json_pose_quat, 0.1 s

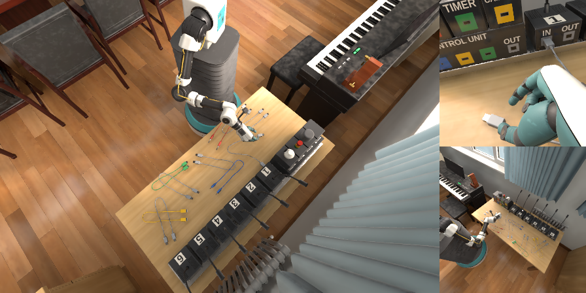R 505 -384 47, 50 50 -71, 70 -71 0, 16, tips 15 25 124, 15 69 126, 6 44 74, -10 40 66, -22 39 60. Base. Camera 535 -929 1199, -16 31 -94, 89 45 0
{"arm": {"position": [0.505, -0.384, 0.047], "rotation": [0.146, -0.855, -0.349, -0.355], "gripper": 0.016, "thumb": [0.015, 0.025, 0.124], "index": [0.015, 0.069, 0.126], "middle": [0.006, 0.044, 0.074], "ring": [-0.010, 0.040, 0.066], "little": [-0.022, 0.039, 0.060]}, "base": [0.000, 0.000, 0.000]}

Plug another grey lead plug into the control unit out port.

{"arm": {"position": [0.518, -0.367, 0.024], "rotation": [0.127, -0.871, -0.312, -0.358], "thumb": [0.016, 0.024, 0.124], "index": [0.015, 0.069, 0.125], "little": [-0.021, 0.039, 0.059]}}
